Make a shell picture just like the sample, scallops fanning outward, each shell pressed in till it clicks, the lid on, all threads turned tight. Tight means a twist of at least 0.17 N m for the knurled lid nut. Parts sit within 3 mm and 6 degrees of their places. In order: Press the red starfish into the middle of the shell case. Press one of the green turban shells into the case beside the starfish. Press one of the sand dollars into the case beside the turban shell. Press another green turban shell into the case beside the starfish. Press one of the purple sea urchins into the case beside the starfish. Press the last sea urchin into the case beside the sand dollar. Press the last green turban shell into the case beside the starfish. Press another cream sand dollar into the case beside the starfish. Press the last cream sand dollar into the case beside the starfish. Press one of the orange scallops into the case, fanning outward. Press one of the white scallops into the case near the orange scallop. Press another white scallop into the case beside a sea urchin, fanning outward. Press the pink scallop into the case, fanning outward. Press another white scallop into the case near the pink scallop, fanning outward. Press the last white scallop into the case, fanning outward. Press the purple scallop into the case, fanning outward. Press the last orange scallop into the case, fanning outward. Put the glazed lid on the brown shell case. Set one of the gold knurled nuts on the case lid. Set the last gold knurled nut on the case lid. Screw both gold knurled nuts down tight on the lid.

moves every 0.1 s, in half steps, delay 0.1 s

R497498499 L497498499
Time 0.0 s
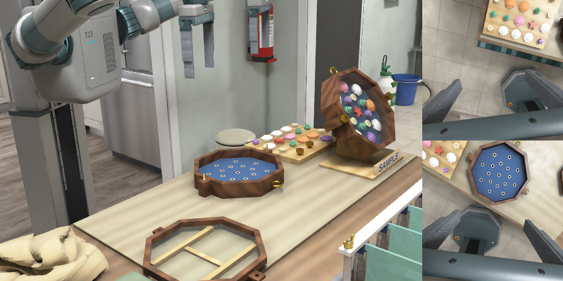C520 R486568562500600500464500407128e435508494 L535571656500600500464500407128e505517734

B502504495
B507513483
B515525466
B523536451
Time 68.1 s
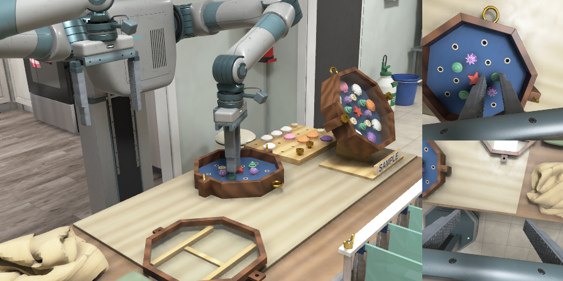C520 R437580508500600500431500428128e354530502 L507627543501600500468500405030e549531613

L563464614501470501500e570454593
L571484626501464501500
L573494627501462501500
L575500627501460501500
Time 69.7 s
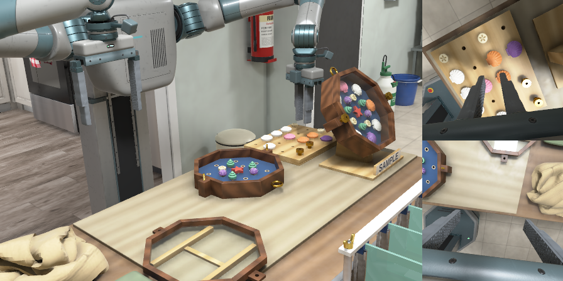C520 R437580508500600500431500428128e354530502 L570623616500600500553500415030e578525695

L587526564501468499500e502548568
L559534544501476499500
L531528523501486499500
L510518510500492500500
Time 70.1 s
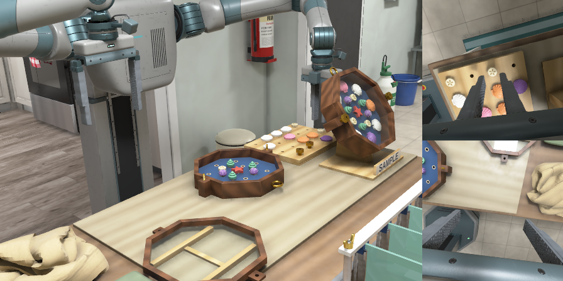C520 R437580508500600500431500428128e354530502 L581627624500600500565500424030e578531704

hold
hold
hold
hold
hold
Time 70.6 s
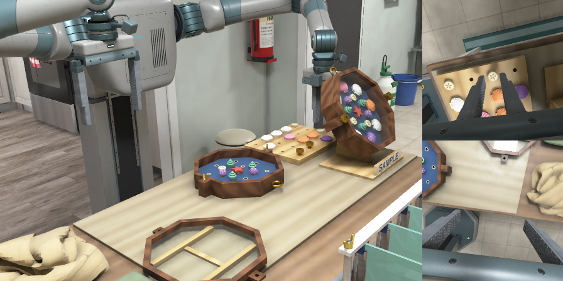C520 R437580508500600500431500428128e354530502 L582629625500600500567500426030e579532705

L497498500
L496498499
hold
hold
hold
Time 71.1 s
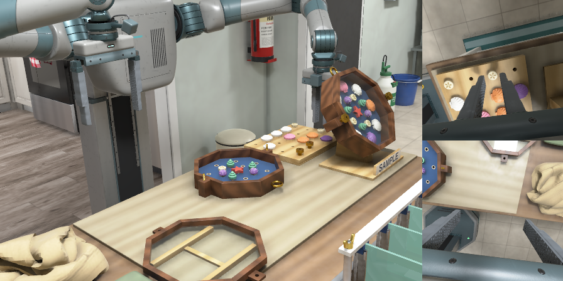C520 R437580508500600500431500428128e354530502 L582629624500600500567500426030e579532705

L499520501
L499540501
L499546501
L500536500
L499520501
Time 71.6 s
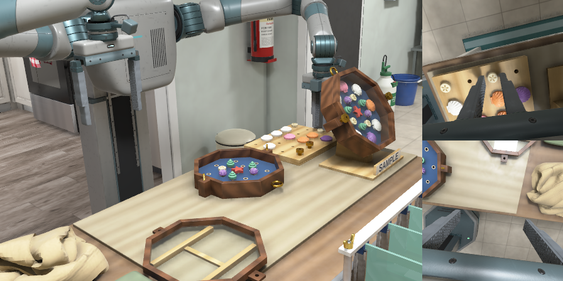C520 R437580508500600500431500428128e354530502 L582635624500600500567500426030e579535703

hold
hold
L499498501499500499481
hold
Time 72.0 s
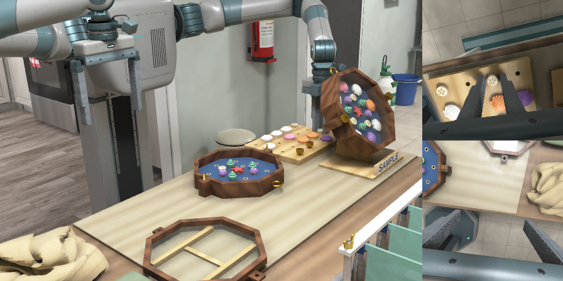C520 R437580508500600500431500428128e354530502 L582636624500600500567500426030e579536703

hold
hold
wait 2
L500484503
L497466500
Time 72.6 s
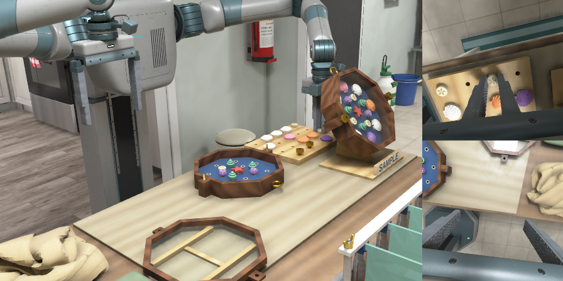C520 R437580508500600500431500428128e354530502 L582636624500600500567500426020e579536703

L487434493500502500500e496466496
L472412480
L446414458503506500500
L418432438501508501500
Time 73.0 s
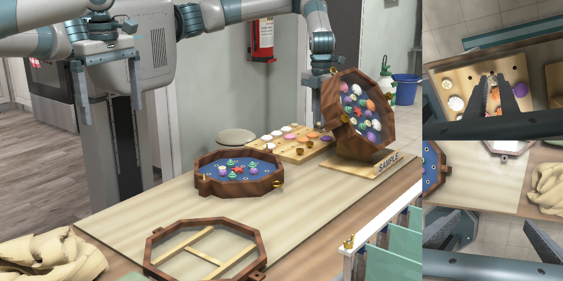C520 R437580508500600500431500428128e354530502 L579626622500600499566499425020e579529703

L397462422501510501500e503470408
L390482415500510500500e501474391
L387494412500512500500e497478381
L387498409499512501500e491486375
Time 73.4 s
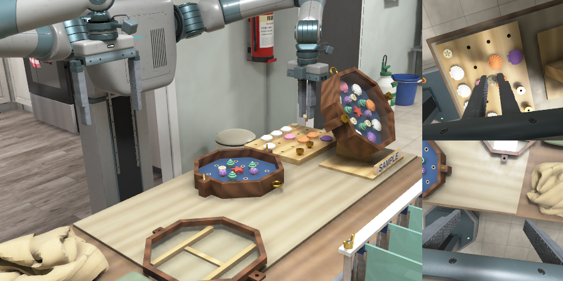C520 R437580508500600500431500428128e354530502 L565619611500600500563500422020e579525691

L391498405499512501500e484492368
L396498400499510501500e477496364
L403498394499510501500e470498362
L409500391499510501500e463502364
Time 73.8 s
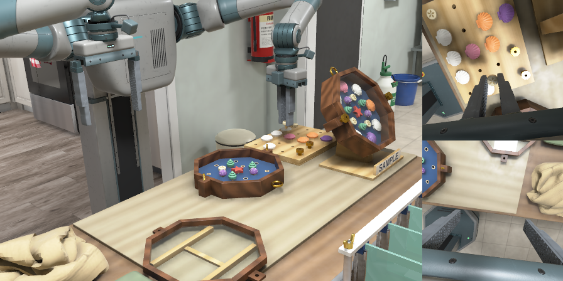C520 R437580508500600500431500428128e354530502 L545619592500600501557500418020e575522663

L414498385499512501500e454504363
L420500383499512501500
L427498378497512500500
L432498377497510500500
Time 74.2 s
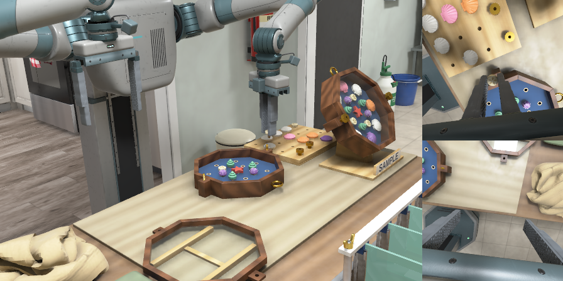C520 R437580508500600500431500428128e354530502 L532619575500600501552501414020e569523645

L434500374497510500500
L437508374499512499500
L443526386497512500500e427534395
L451544403497510500500e432544410
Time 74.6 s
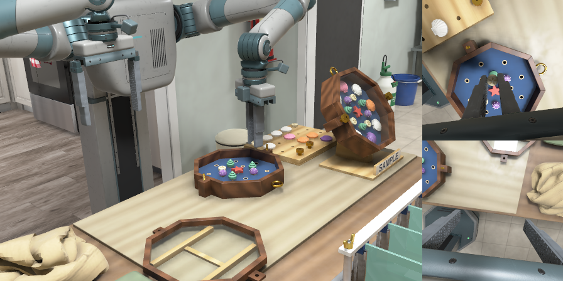C520 R437580508500600500431500428128e354530502 L519620551500600501545501411020e555528620

L469550436497508500500
L484546466
L496528490
hold
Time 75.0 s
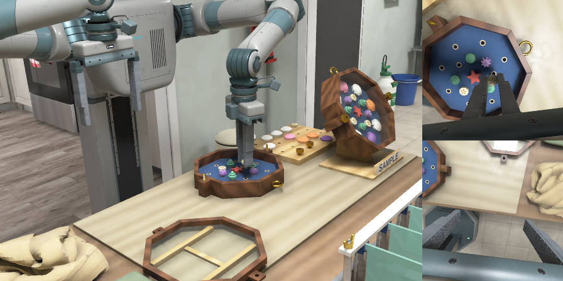C520 R437580508500600500431500428128e354530502 L513628539500600501541501409020e549534612

L500502503
hold
hold
hold
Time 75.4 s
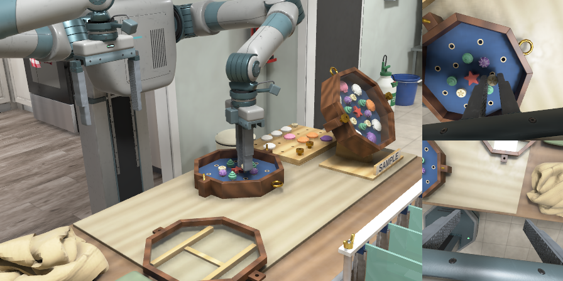C520 R437580508500600500431500428128e354530502 L513629539500600500541500409020e549534612

hold
L503498506
hold
hold
hold
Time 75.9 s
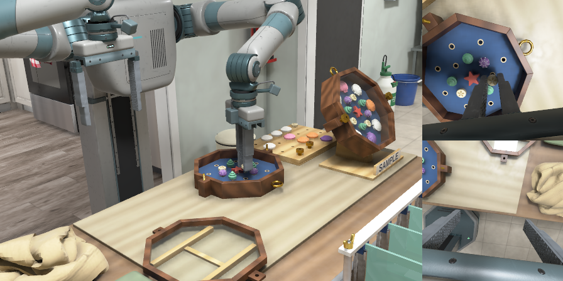C520 R437580508500600500431500428128e354530502 L514629540500600500541500409020e549534612

hold
L500510503
L499522501
L499534501
L499536501
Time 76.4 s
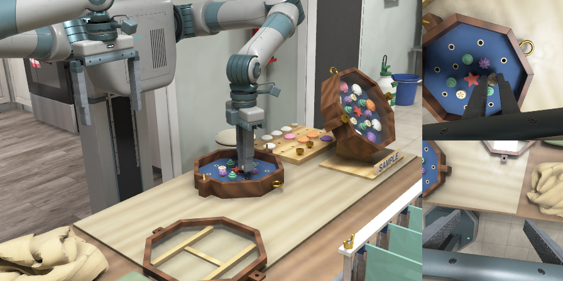C520 R437580508500600500431500428128e354530502 L514632539500600500541500409020e549536612

L500542503
L500544503
L500536503
hold
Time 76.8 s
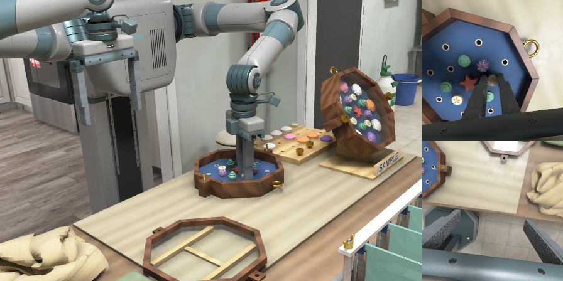C520 R437580508500600500431500428128e354530502 L513637539500600500541500409020e548539611

L503530503500502500500
hold
hold
hold
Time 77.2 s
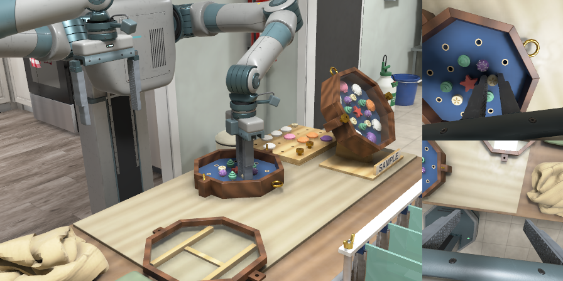C520 R437580508500600500431500428128e354530502 L513637539500600500541500409020e548540611

L501512504
L501498504500500500510
L501496504500500500506
L500492503
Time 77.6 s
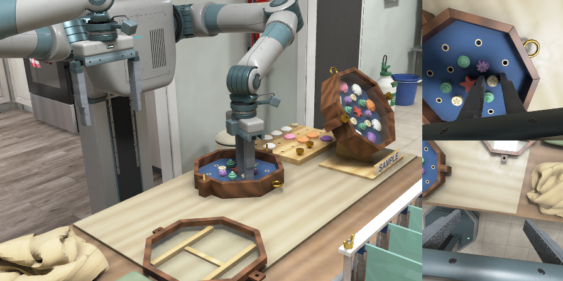C520 R437581508500600500431500428128e354530502 L514637539500600500541500409026e549540611

hold
L499490504
L500482503
L501468504
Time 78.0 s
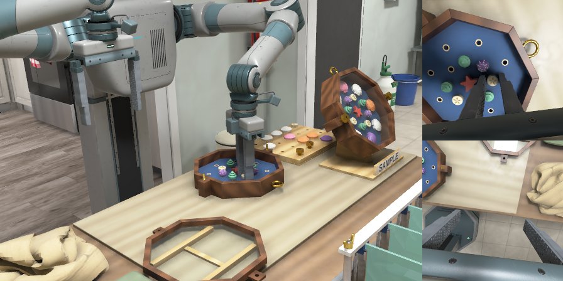C520 R437580508500600500431500428128e354530502 L514636540500600500541500409026e549539611

L510444519500502500500
L519426543500504500504
L535430577500508500500
L548450604500512500500e563456586
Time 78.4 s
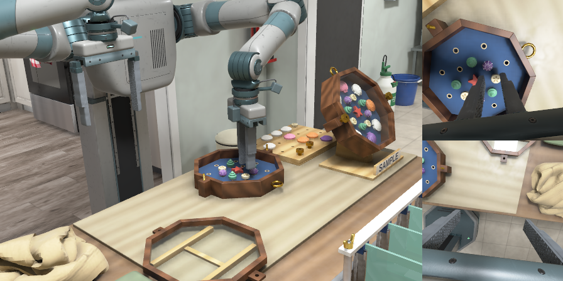C520 R437580508500600500431500428128e354530502 L516625545500600500539500408030e553531618

L557474623500516500500e570466602
L561490630500516500500e569476609
L561498633501516501500
L561500633503516500500
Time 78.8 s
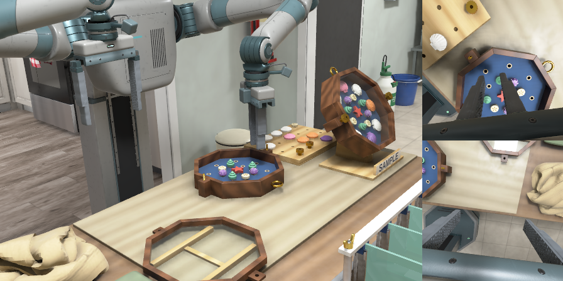C520 R437580508500600500431500428128e354530502 L526622566500600499530499405030e566526636

L561498633503516500500
L561498633501518499500
L561498633500518500500e541496632
L561500633501516501500
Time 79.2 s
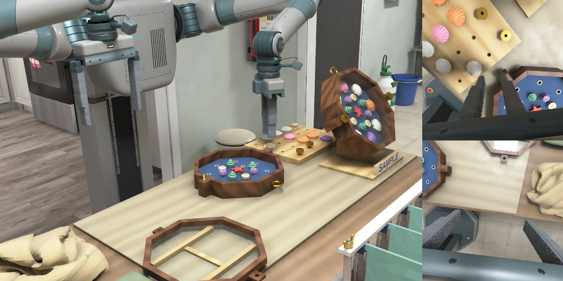C520 R437580508500600500431500428128e354530502 L537622588501600499520499402030e575525659

L561500633501516501500
L561500633503516500500
L563498631501516499500e511508647
L561500633501516499500e501510649
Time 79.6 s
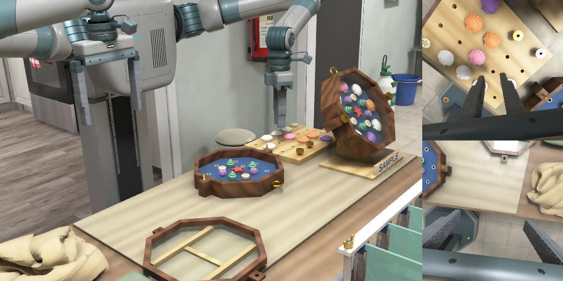C520 R437580508500600500431500428128e354530502 L548622610500600499511499401030e579526685

L563500631501516499500e493512651
L560502631503516500500
L557512623503516500500
L550522610501516501500
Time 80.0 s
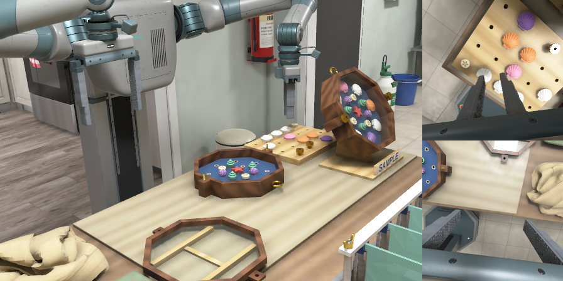C520 R437580508500600500431500428128e354530502 L558623632500600500501500400030e577530711

L537532578500512500500
L520532547501508499500
L508522520501504499500
hold
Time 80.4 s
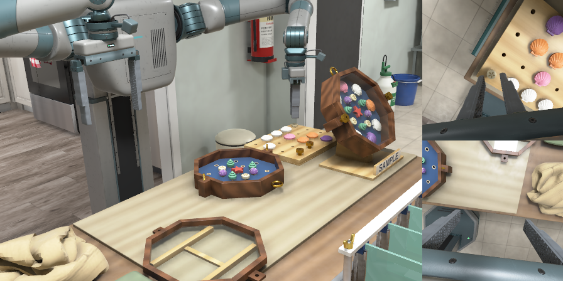C520 R437580508500600500431500428128e354530502 L563628643500600500495500400030e574535723

L499502501
hold
hold
hold
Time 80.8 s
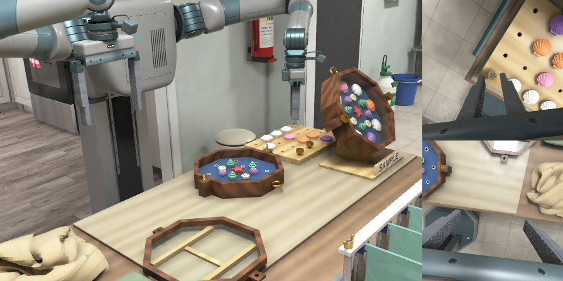C520 R437580508500600500431500428128e354530502 L563629643500600500495500400030e574535723

hold
L499498499
hold
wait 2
L497520500
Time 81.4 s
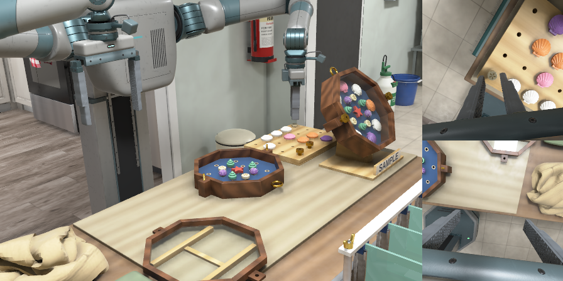C520 R437580508500600500431500428128e354530502 L563629642500600500495500400030e574535723

L497540500e506530489
L499546501
L500536503
L500520503
